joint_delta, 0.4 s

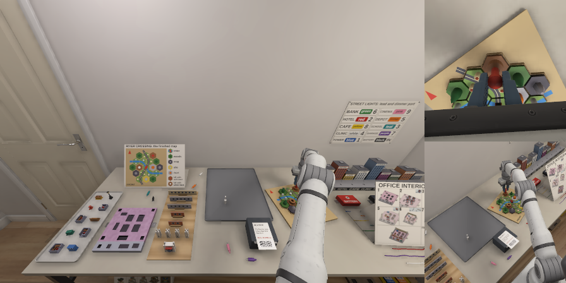R joints 33 67 45 0 68 -16, 679 -405 77, 0 0 -100, -29 -96 0, 20. Torso joints 493. Base. Camera 14 150 770, 87 0 -50, 0 -100 0

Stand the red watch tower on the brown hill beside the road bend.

R499501503500496501480 B500500500
